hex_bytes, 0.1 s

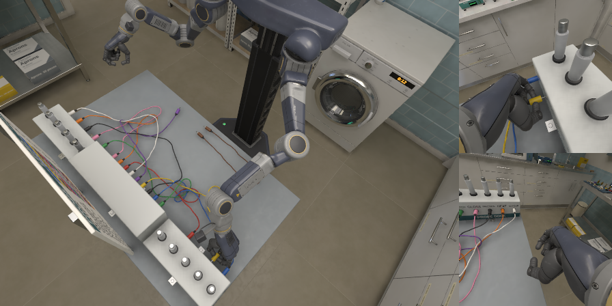R -393 851 857, 9 91 -41, -98 0 -21, 10, tips 17 29 107, 17 65 108, 7 44 74, -10 41 66, -21 39 60. L 44 938 101, -36 91 -22, -74 -14 66, 2, tips 18 -35 105, 18 -58 107, 7 -45 63, -10 -43 56, -22 -42 51. Base. Camera 982, 9 88 47, 100 -10 0

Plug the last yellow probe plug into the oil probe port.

800800800800800800E498008008008008008008008008008008008008008008008157FE8098218147BEFFF8077CB7DD80B8297DF800800800800800800800800800800800800
